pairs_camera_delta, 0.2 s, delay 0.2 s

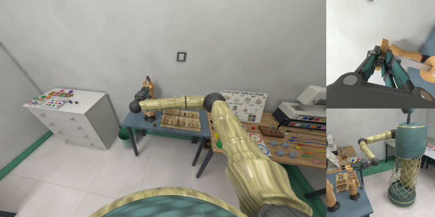R -142 -157 897, 17 -63 75, 0 77 64, 15. Base. Head -10 40. Camera 823, 0 -77 -64

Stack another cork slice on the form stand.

position x=+1 y=+8 z=+6 grip=-15 | base forward=+0 left=+0 turn_left=+0.0
